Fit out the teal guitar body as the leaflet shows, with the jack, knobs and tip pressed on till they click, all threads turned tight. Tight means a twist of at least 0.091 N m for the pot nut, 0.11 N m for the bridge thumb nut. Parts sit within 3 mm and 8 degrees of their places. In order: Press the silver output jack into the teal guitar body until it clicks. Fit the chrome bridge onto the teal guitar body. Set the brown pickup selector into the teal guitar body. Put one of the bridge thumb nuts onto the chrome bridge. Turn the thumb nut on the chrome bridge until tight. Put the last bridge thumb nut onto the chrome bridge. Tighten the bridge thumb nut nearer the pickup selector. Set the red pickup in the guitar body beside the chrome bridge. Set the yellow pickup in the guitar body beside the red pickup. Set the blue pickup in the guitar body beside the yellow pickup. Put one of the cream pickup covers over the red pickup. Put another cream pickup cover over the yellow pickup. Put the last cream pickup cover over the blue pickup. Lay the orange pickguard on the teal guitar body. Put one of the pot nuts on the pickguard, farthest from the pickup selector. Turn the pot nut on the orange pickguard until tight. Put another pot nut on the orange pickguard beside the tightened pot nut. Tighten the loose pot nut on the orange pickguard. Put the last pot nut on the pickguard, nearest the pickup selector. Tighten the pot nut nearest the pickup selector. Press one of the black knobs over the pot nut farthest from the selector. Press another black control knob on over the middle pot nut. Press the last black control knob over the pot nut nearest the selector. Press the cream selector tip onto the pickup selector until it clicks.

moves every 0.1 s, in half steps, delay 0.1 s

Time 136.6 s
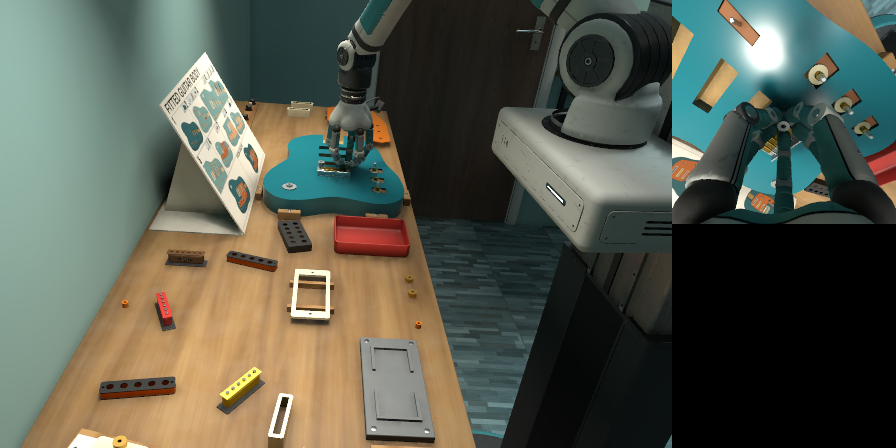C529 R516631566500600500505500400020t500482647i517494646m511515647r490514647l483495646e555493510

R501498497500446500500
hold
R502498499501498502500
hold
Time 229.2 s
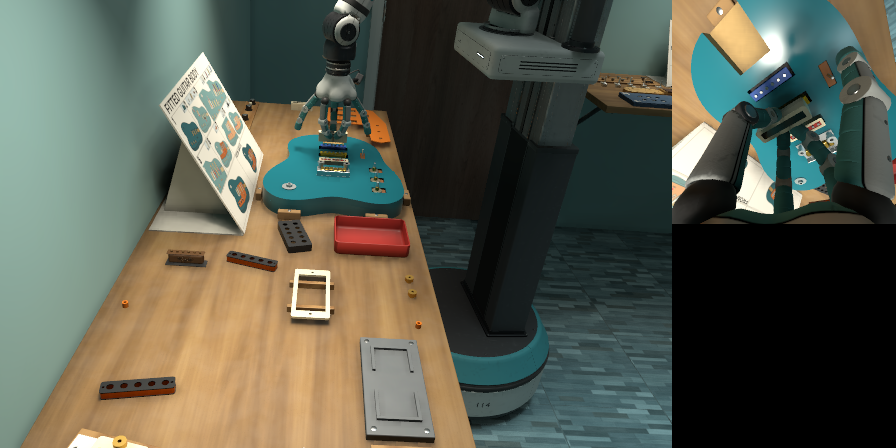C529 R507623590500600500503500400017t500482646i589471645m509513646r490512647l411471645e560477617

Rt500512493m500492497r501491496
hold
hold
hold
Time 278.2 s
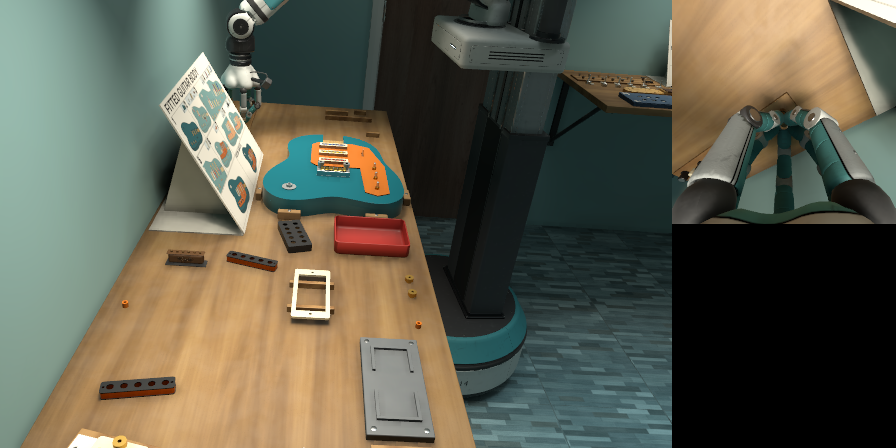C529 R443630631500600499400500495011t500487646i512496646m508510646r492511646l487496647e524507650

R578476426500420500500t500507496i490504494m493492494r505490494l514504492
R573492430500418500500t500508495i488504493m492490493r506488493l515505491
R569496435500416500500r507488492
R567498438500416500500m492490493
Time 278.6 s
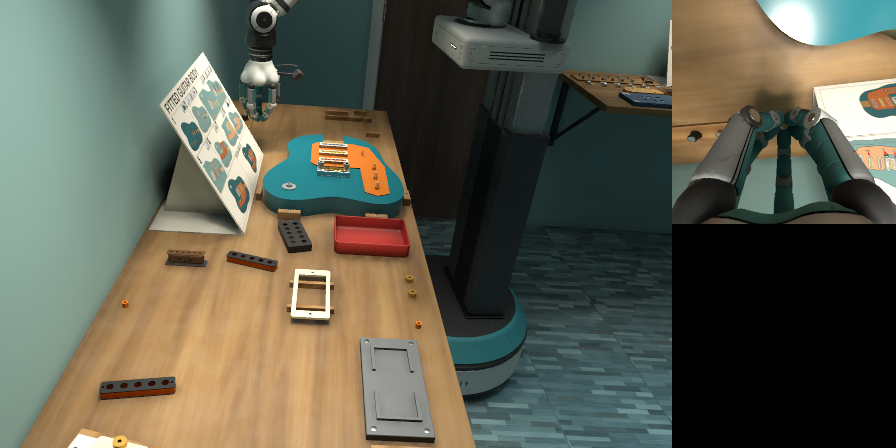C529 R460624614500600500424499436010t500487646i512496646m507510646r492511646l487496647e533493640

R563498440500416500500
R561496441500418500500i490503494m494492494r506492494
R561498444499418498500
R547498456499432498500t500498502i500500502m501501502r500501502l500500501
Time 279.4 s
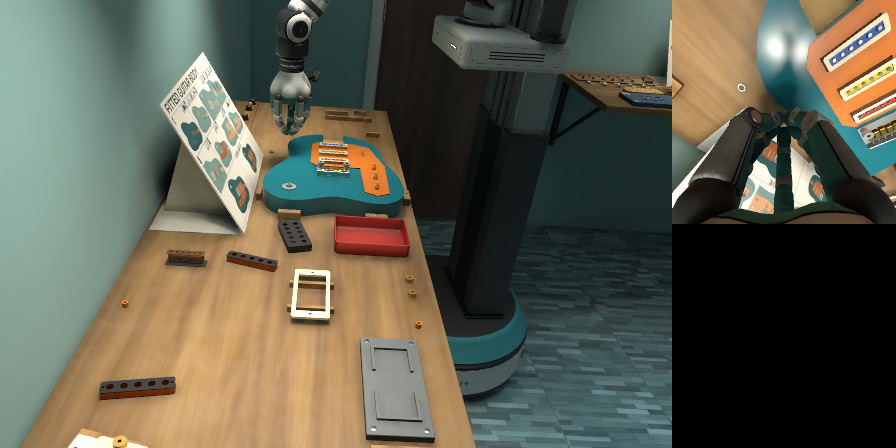C529 R478624596500600500499500400008t500488647i511497648m507509648r493510648l489496648e541488632

R498498508500498500500t500497499i503499497m502503499r498502499l497499498
R490498519500496500500t500494499i510497498m504506498r496505498l493498497
R482498533500486500500t500491499i512497496m506508497r494508498l490497497
R477498542500472500500t500489500i512496498m507510499r493510499l488496499
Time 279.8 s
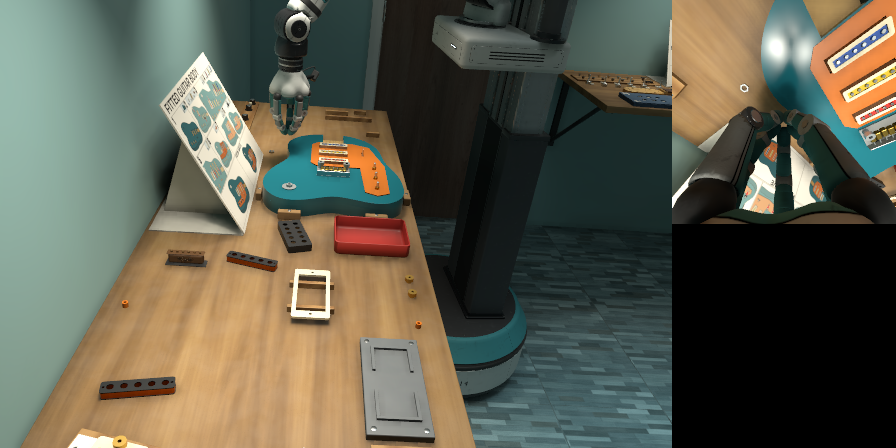C529 R477624599500600500501500400014t500484647i514495648m508512647r491512647l486495647e539489634

R477498542500464500500t500489500i511496499m508510500r493510500l488496500
R478500539500460500500t500489500i511496499m508510500r493510500l488496500
R481502536500458500500t500492500i509497500m506508500r495508500l491497500
R482504533500458500500t500495500
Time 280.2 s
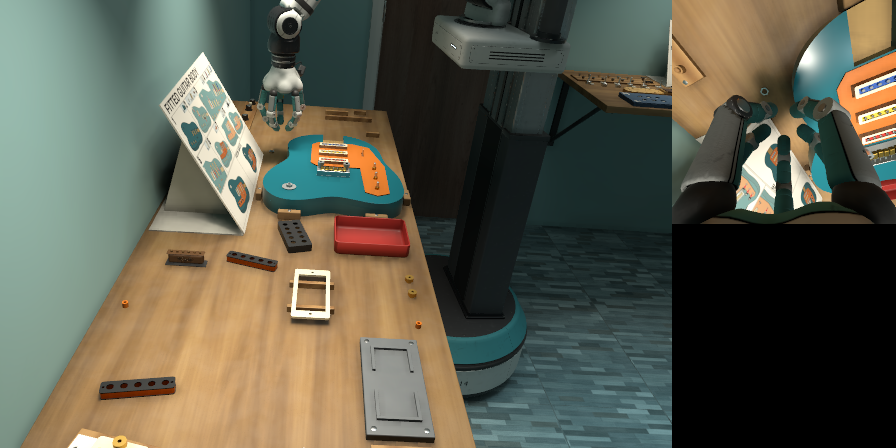C529 R471625607500600500528500404042t500470647i527491646m517523646r483523646l473491646e537490638

R482504533501458502500
R483506532501458502500
R482510530500458500500
R482514530500460500500
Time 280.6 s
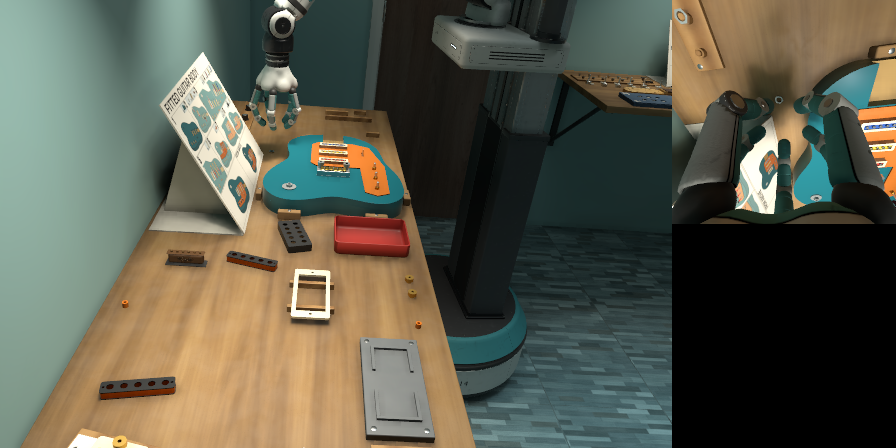C529 R468626613500600500553500415050t500467647i531490647m519527646r481527646l469490646e535491640

R484522529500460500500
R488530527500460500500
R492532518500466500500
R497528511498476501500
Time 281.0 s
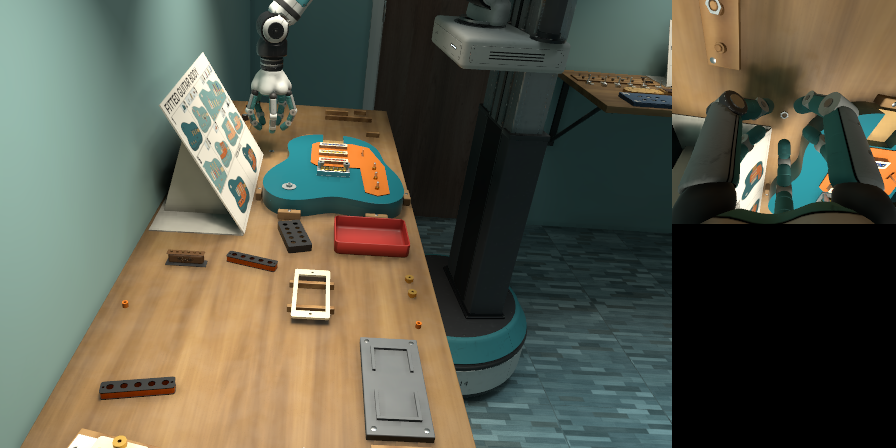C529 R464632619501600500578500438050t500467647i531490647m519527646r481527646l469490646e531497643

R498518505499486503500
hold
hold
R502512504
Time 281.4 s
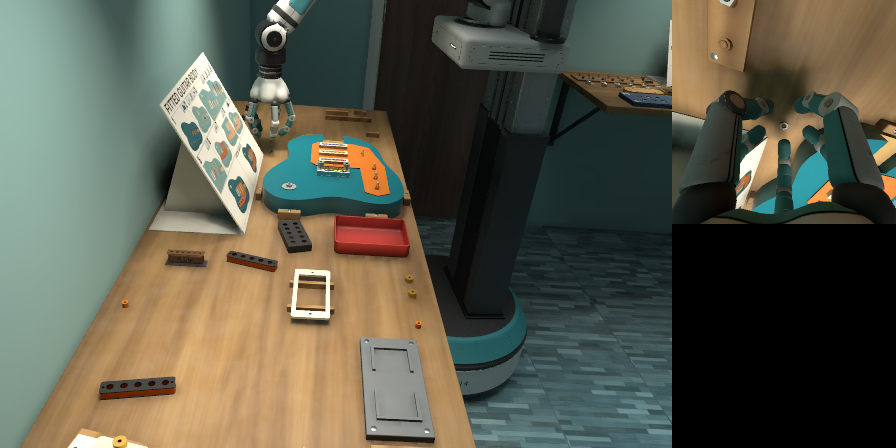C529 R463635619500600500583500445050t500467647i531490647m519527646r481527646l469490646e530498643

R502526504
R501534502
R499530503500500500500
R502524504
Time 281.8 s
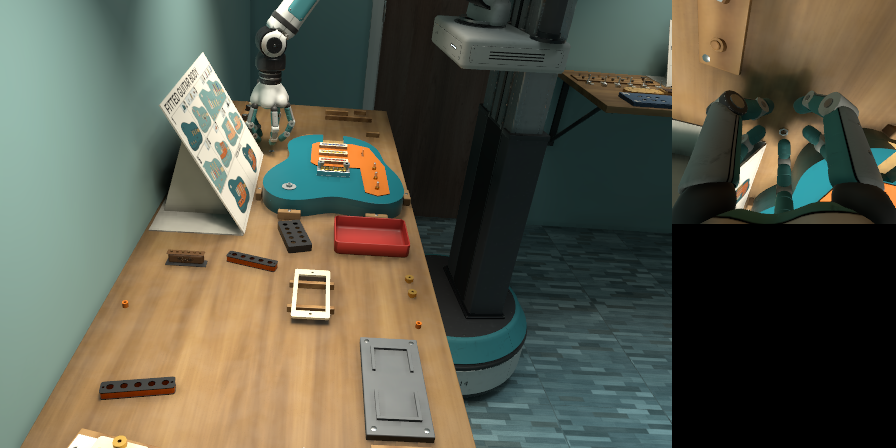C529 R463641620500600500583500445050t500467647i531490647m519527646r481527646l469490646e528503642

R500514504
R500508512
R498502522
R497502529
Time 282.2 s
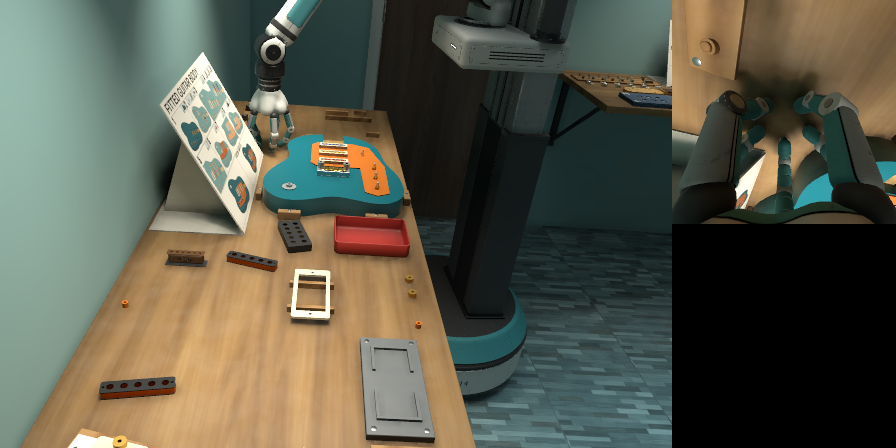C529 R463644620500600500583500445050t500467647i531490647m519527646r481527646l469490646e527505642

R497502529r499499501
R499502528
R499502528
R500502530
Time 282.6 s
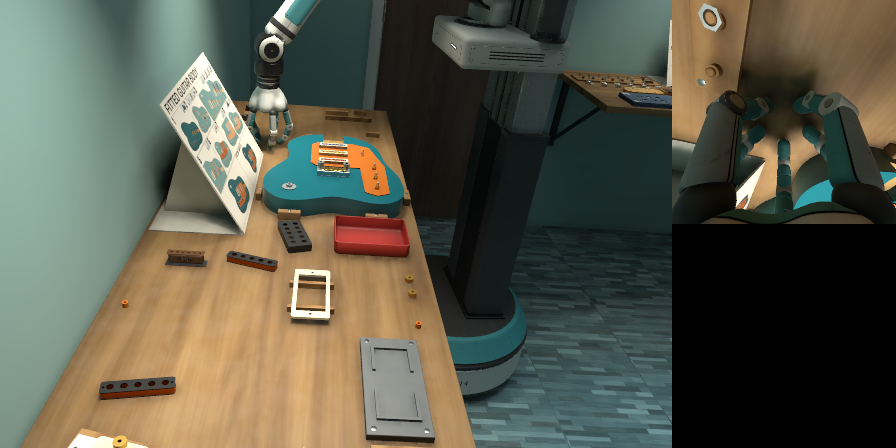C529 R461644626500600499583500445051t500467647i531490647m519527646r480527646l469490646e526504646

R498502530
R497502529r501500501
R498500526
R501490518r502500501
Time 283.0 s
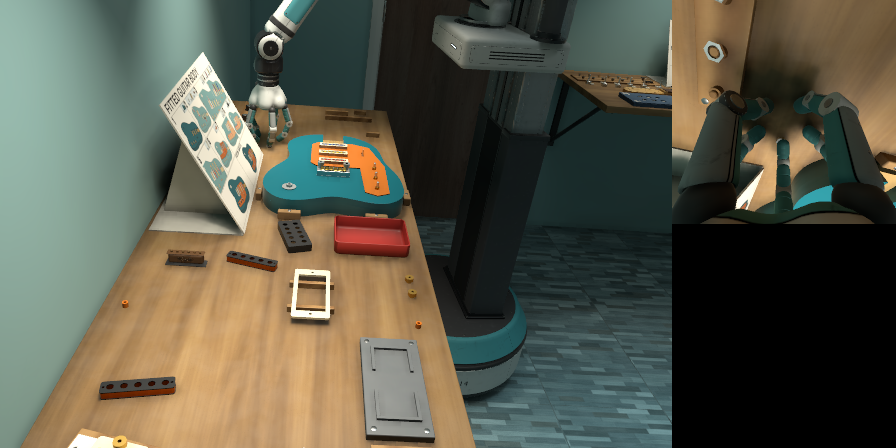C529 R460644631500600499583500445051t500467647i531490647m519527646r479527647l469490646e526504648

R503476505502502499500
R504456491500512500500r501500500
R509442479500522500500r500500499
R513442466500532500500
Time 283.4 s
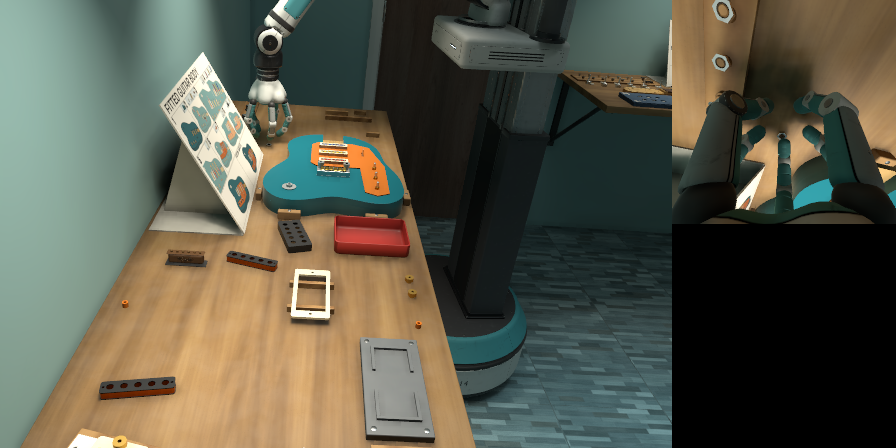C529 R460639632500600500581500442050t500467647i531490647m519527646r481527647l469490646e527500649

R514448458500536500500
R512458459500530500500
R510466467500520500500
R508482482500512500500
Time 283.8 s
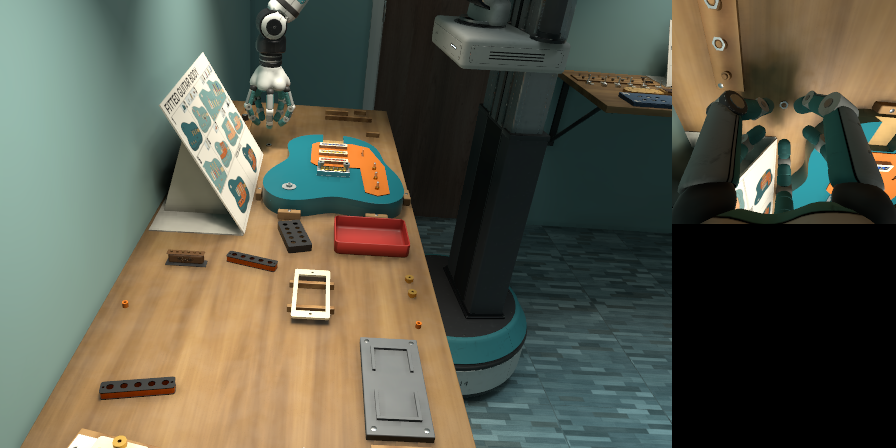C529 R463628623500600500566500425050t500467647i531490647m519527646r481527646l469490646e532493645

R504492495
hold
hold
Ri501500500l499500500
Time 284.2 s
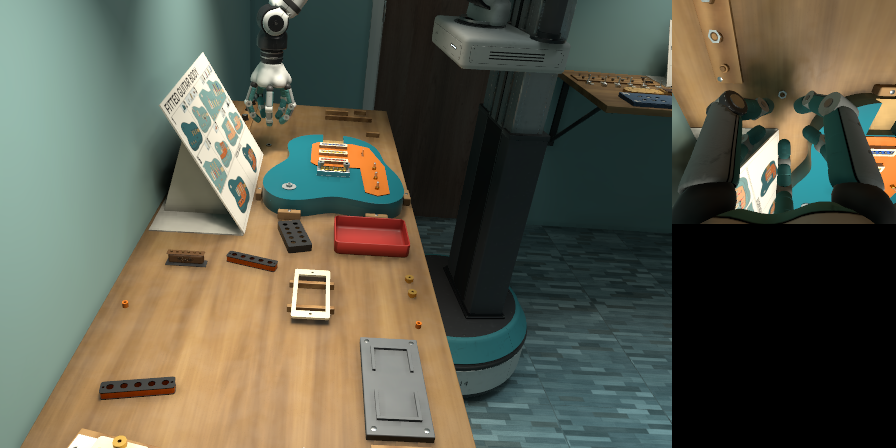C529 R464626621500600500562500421050t500467647i531490647m519527646r481527646l469490646e533492644

Rt500492503i512496503m505507503r495506503l489497503
Rt500474505i537488504m516521505r484521505l463488504
Rt500455503i561480495m526536503r474536503l439480495
Rt500457497i565479481m527537497r473538497l434479482
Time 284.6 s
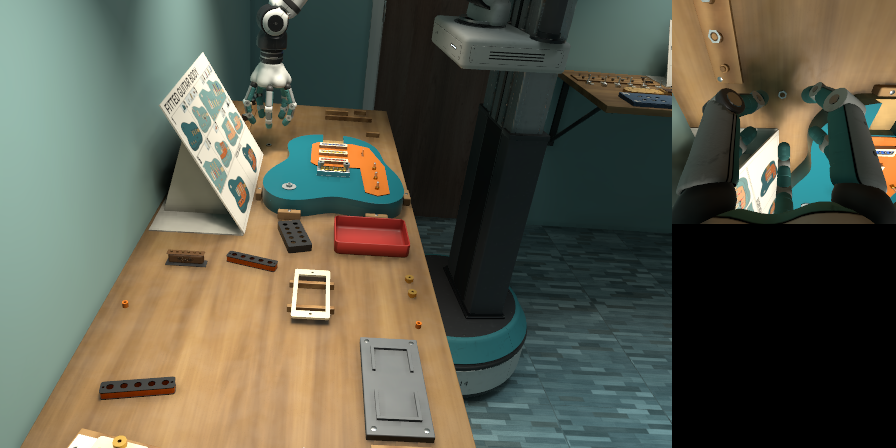C529 R464626621500600500562500421083t500450651i554482652m529540651r471540651l446483651e533492644

Rt500469495i545485479m519526495r481527495l454485479
Rt500485496i523493485
Rt500494498i510497492r496505498l491497492
Rm501502499
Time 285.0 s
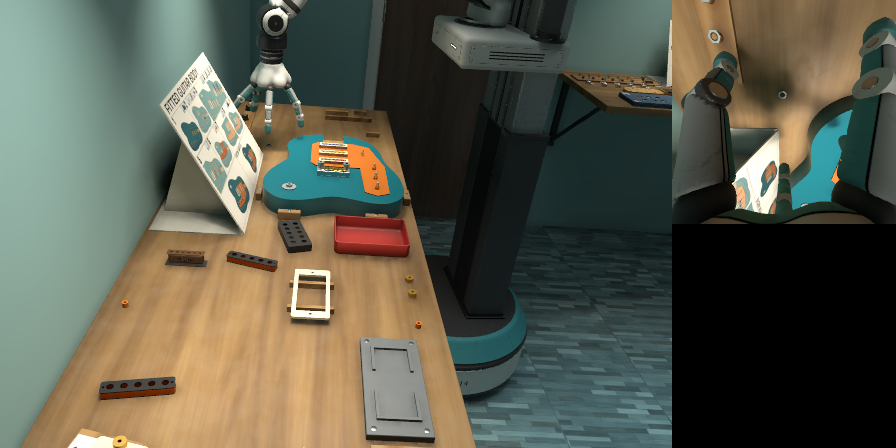C529 R464626621500600500562500421159t500410647i611464631m552572647r448572647l390464631e533492644

Rt500504499m500500499r500499499
R504498503t500508500m497496500r503496500
R505500502t500511500m495494500r505493500
R508500502t500511500m494492500r506492500
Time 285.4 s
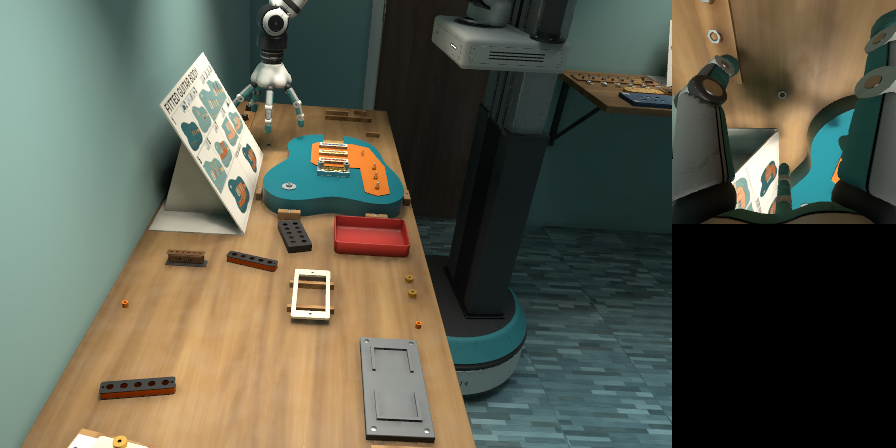C529 R464626621500600500562500421151t500418647i612463629m550568647r451568647l388464629e533492644

R510500501t500508500m494492500r506492500
R510500501t500506500m494492500r506492500
R510502501t500504500m494491500r506492500
R512502500t500504500m494491500r506492500
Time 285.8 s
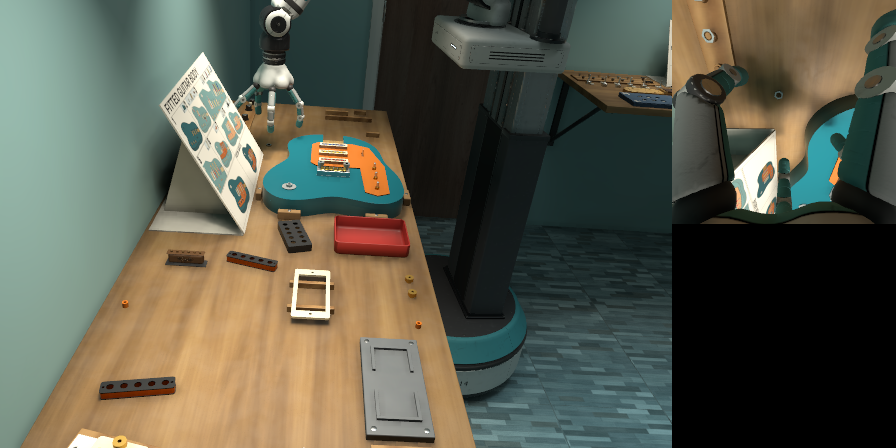C529 R466627621500600500562500421128t500428647i612463629m542558647r458558647l388464629e533491644

R514502501t500505500m494491500r506492500
R514502501t500507500m493491500r506491500
R514502501t500508500m493491500r506491500
R516504500499498498500t500508500m493491500r506491500
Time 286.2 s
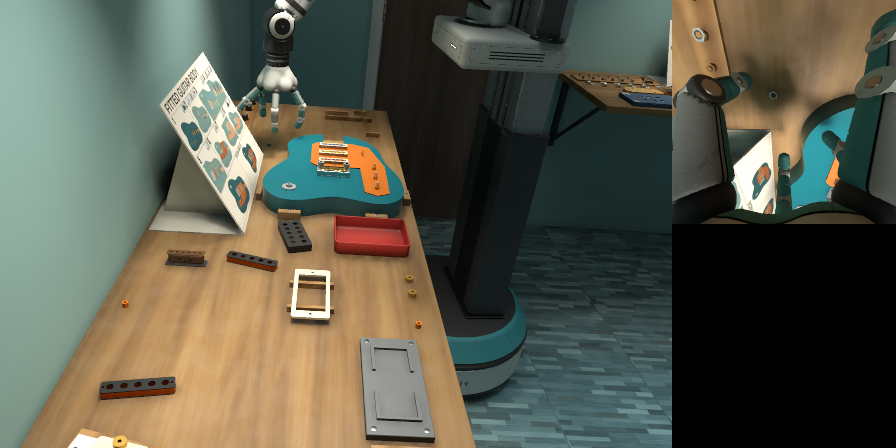C529 R468628621500600500562500421105t500436647i612463629m534547647r465548647l388464629e534490644

R516504500t500508500m493491500r507491500
R506500499500500500500t500508500m493491499r507491500
R496494497t500508500m493490495r507491496
R487494498t500509500m493490491r507491492
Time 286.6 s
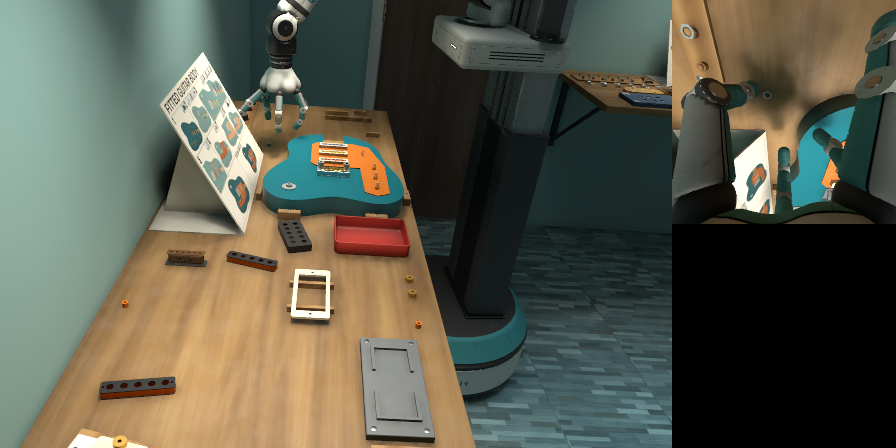C529 R469628620500600500562500422080t500446647i612463629m526536645r473537646l388464629e534490643

R484494500t500509500m494491489r507491489
R482498501t500510496m494492490r506491489
R483500502t500511492m494492494r506491493
R488506502t500511489m494492498r506491497
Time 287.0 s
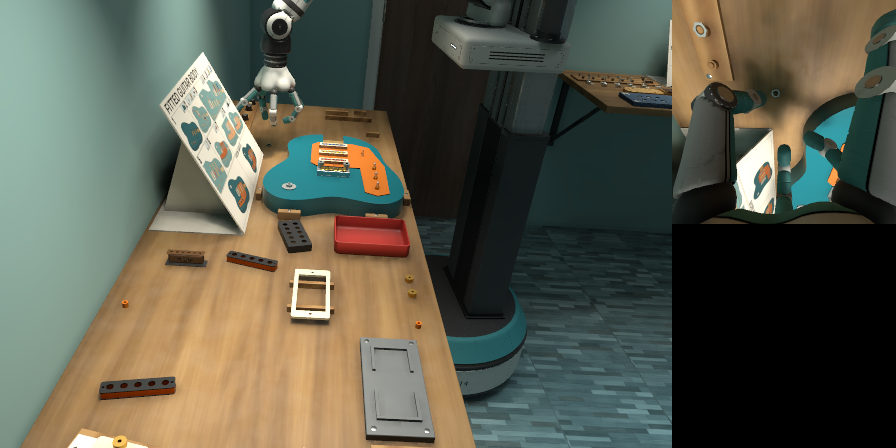C529 R466628620500600500562500422056t500457645i612463629m518525634r481526634l388464629e533492643

R489508501t500510489m497495499r504494499
R494510501t500510494m497496500r503495500
R496510502t500509497m497496500r503496500
R498510501t500507499
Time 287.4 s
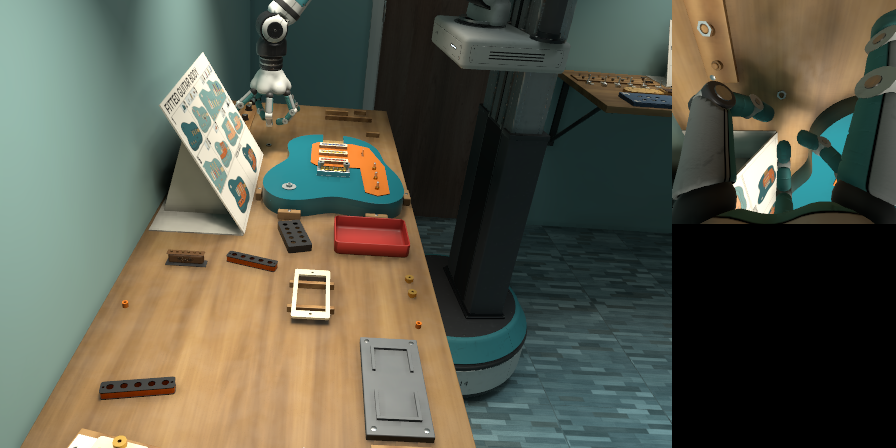C529 R464631619500600500562500422033t500472633i612463629m513518633r487518633l388464629e531495643

R499510503t500506500
R499510503t500505500
R501508502t500502499m499499499r501499499
R501506502t500503498i497501502m498497498r503497498l503501503
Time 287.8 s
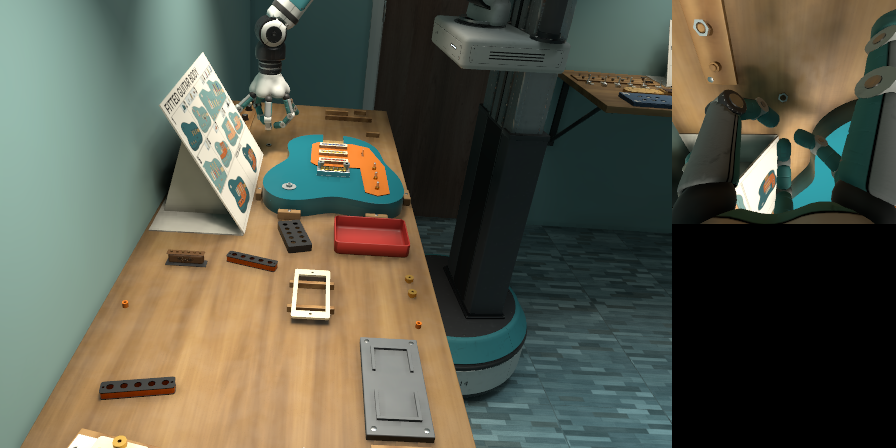C529 R463633620500600500562500422026t500478633i612463629m512516633r488516633l388464629e530497643

R501504502t500501500i501500500m500500499r500500499l499500500
R501502502t500501501m501501501r499501501
R501502502r499501501
hold
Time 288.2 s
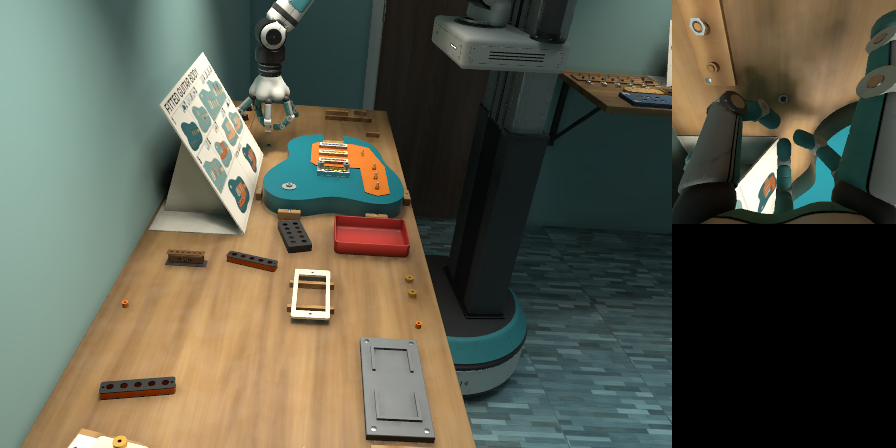C529 R463634619500600500562500422024t500480633i613464629m511516632r489516632l387464629e530498643

hold
hold
R503514510
R503530519
R503546521
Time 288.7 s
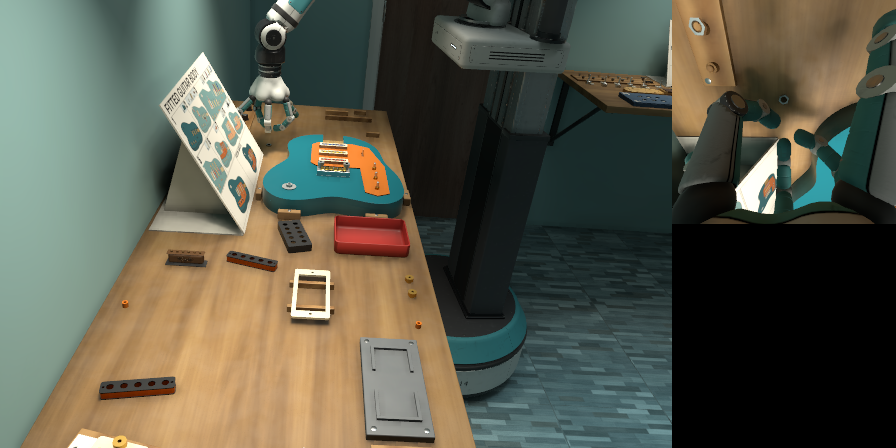C529 R463636620500600500562500422024t500480633i613463629m512516633r488516633l387464629e529499643

R502550520
R502542512
R501526506
R501512502
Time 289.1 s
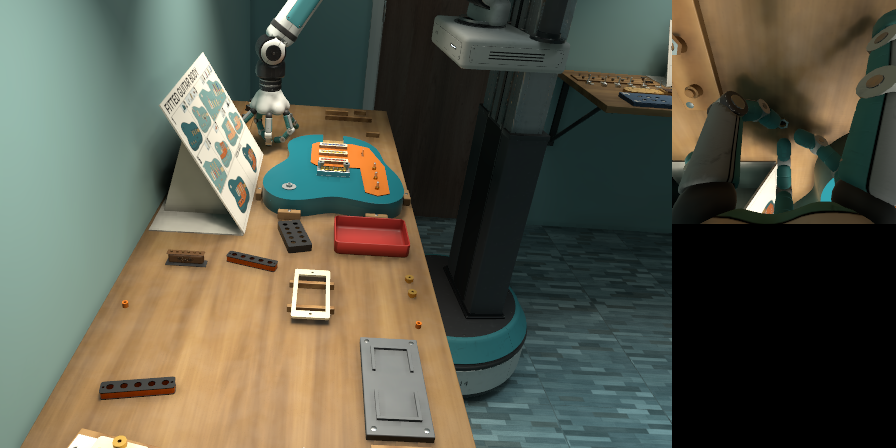C529 R463646624501600500562500422024t500480633i613463629m512516633r488516633l387464629e526506644

hold
hold
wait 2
R503500501
R503502501
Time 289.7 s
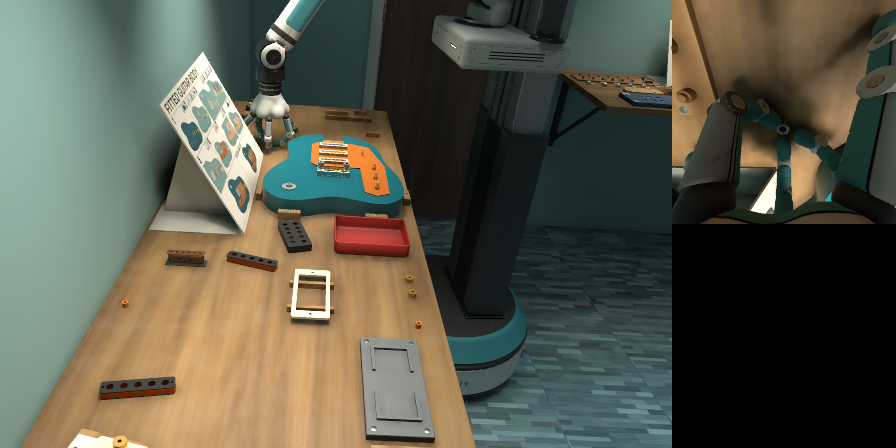C529 R463647624500600500562500422024t500480633i613463629m512516633r488516633l387464629e526507644

R501504502
hold
R502500504
R502502504
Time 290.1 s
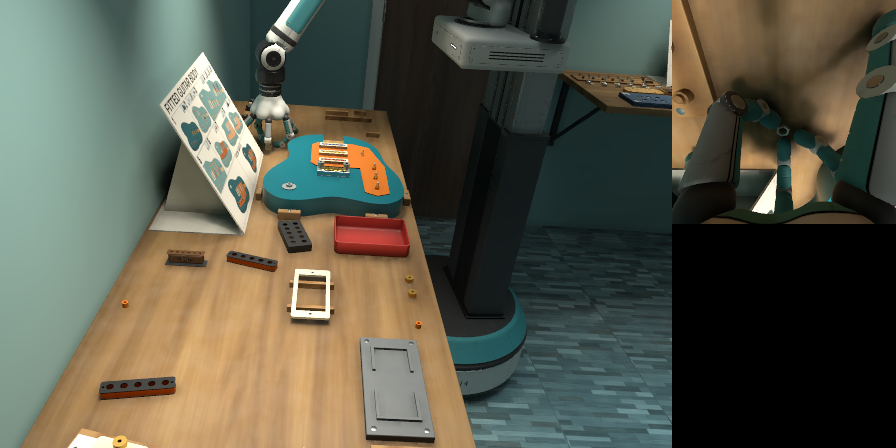C529 R463648623500600500562500422024t500480633i613463629m512516633r488516633l387464629e526507643

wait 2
R503500501t500503500m498497500r502497500
Rt500505500m497496500r503496500
Rm497496500r503496500
R502498504t500505500m497496500r503496500
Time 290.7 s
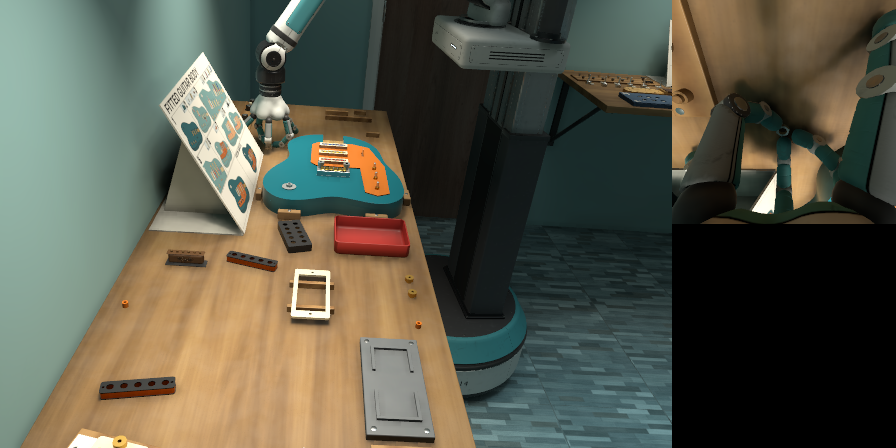C529 R463648623500600500562500422017t500484632i613463629m510513632r490513632l387464629e526507643

Rt500505500m497496500r503496500
R502500504t500505500m497496500r503496500
Rt500499500m497496500r499500500
Rt500502499m499499499r501498499
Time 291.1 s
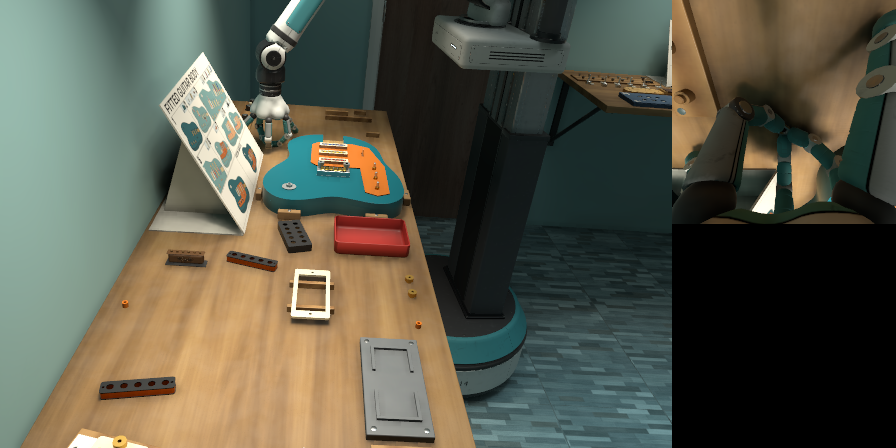C529 R463648624500600500562500422010t500486633i613463629m507509633r492511633l387464629e526507643

Rt500504497i496501503m499498497r502497497l503501503
R501500502t500505497i494502505l506502505
Ri494502505r503496497l506502505
Ri494502505l506502505
R503498501i494502505l506502505
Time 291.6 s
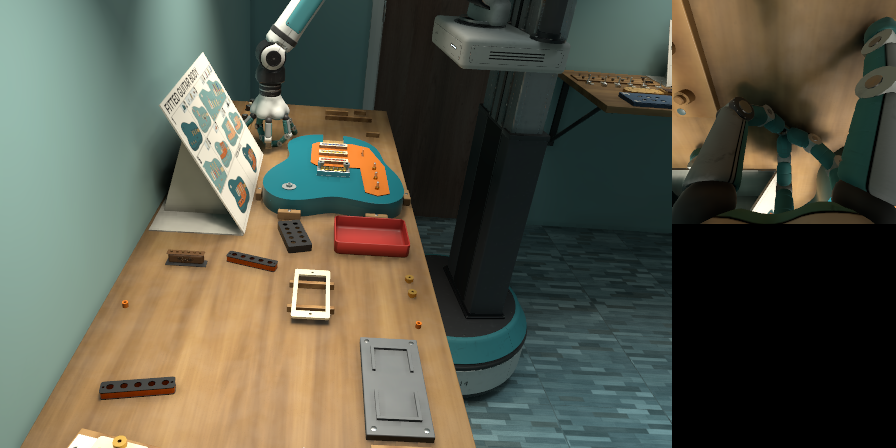C529 R463648624500600500562500422010t500487633i607465633m507510632r492511633l392465634e526507643

Ri494502505l506502505
hold
R504502503i494502504m498498499l506502504
R504502503
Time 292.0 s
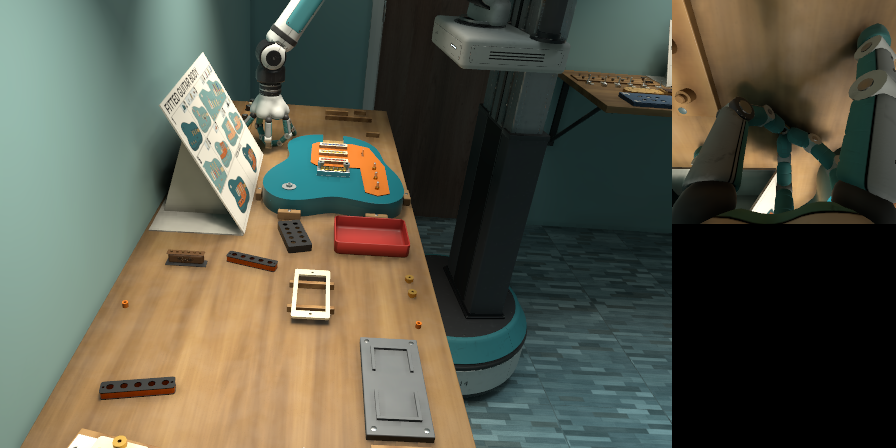C529 R463648623500600500562500422010t500487633i605466636m507510632r492511633l394466636e526507643

Ri494502504
R503500501i494502504l506502504
hold
Ri494502504l506502504
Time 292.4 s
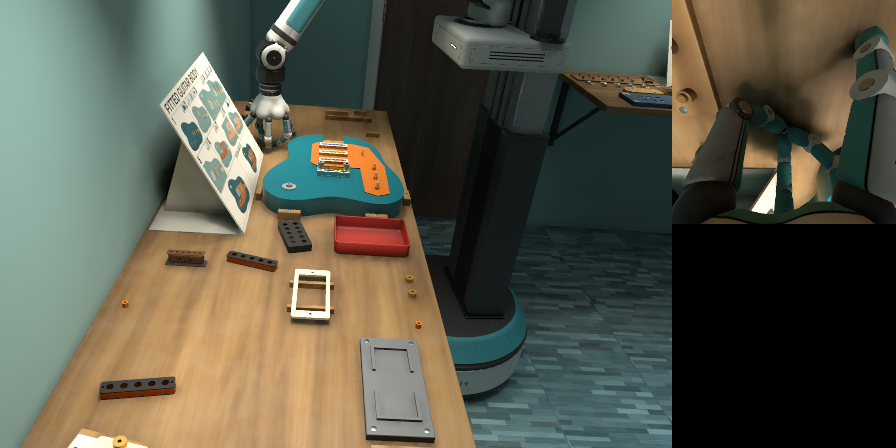C529 R463648623500600500562500422010t500487633i603467637m507510633r492511633l397467637e526507643

R504502503
Ri493502504l507502504
R501496502500500500500
R504492503
R505490502499500498500m498499498l506502504
R504486503i496501502
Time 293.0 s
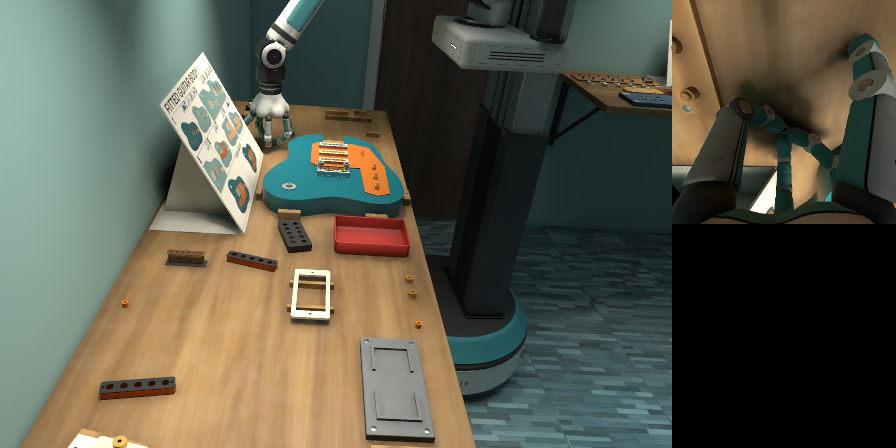C529 R463647623500600501562500422010t500487633i597468640m507510633r492511633l402468640e526506643

R501472502i497501502l504501503
R501450502
R511426503
R527408503500502500500i498501501
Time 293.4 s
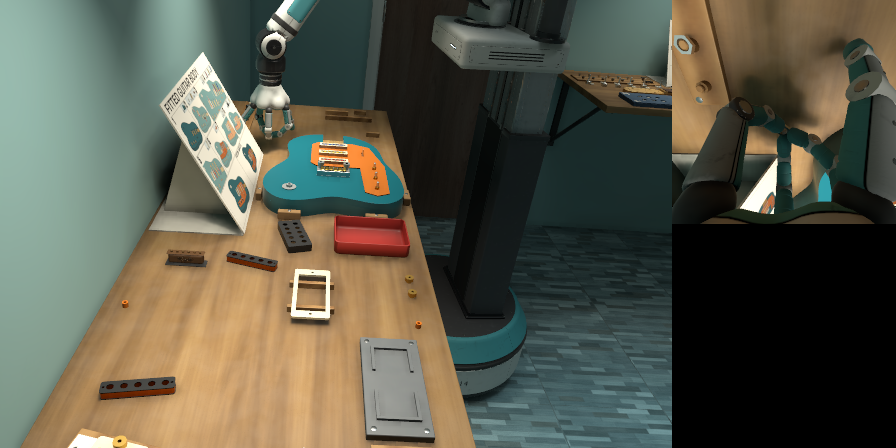C529 R464637624500600500562500422010t500487633i595469642m507510632r492511633l406469643e529498644

R550418491
R579456466500504500500
R592488438499504498500
R588498420499504498500
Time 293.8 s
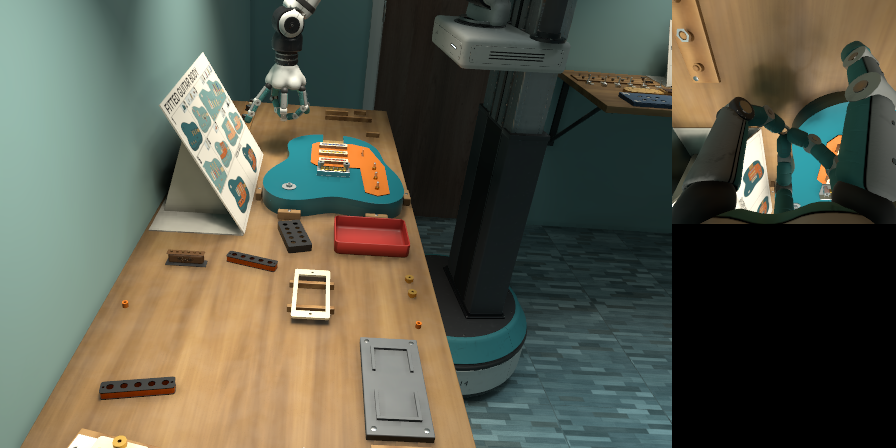C529 R476626619500600500560500420010t500487633i593470643m507510632r492511633l406469643e536487643

R583498409499504498500
R578498405500504500500
R574496402500506500500
R574496402499506498500
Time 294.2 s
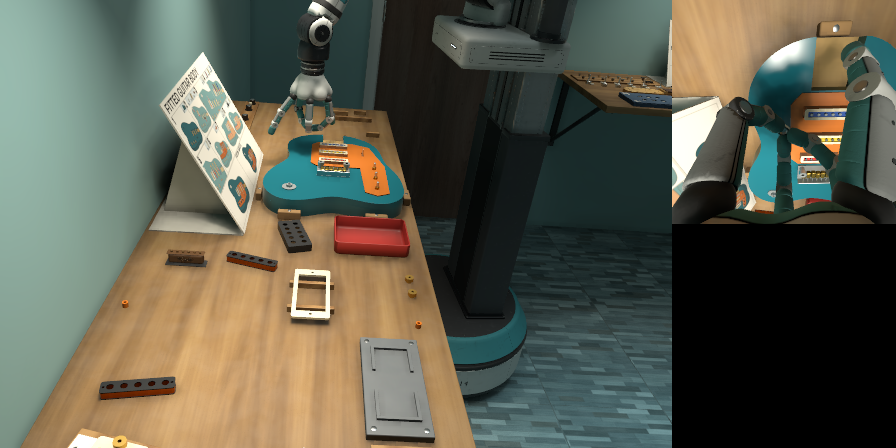C529 R495626596500600501557501418010t500487633i593470643m507510632r492511633l406469643e547482630

R574498402499504498500
R573498401499504498500
R573498401499504498500
R572498402497506499500
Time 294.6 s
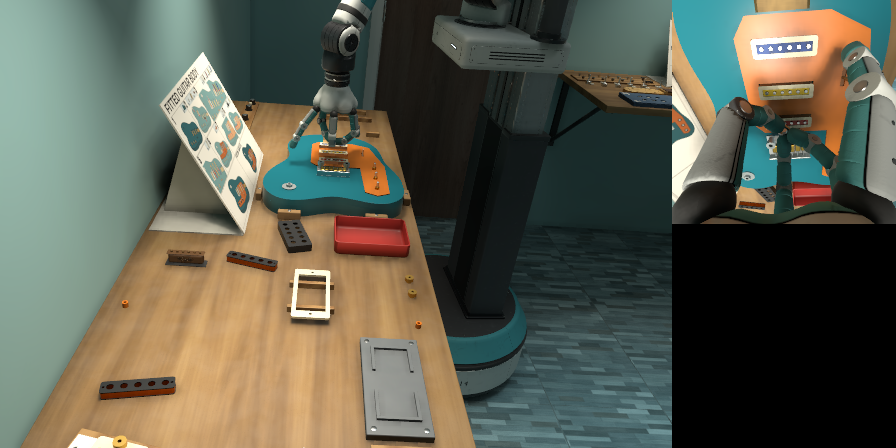C529 R508626577500600501555500416010t500487633i593470643m507510632r492511633l406469643e553483622

R572498402
R573498401498504501500
R572500406500504500500
R565504414
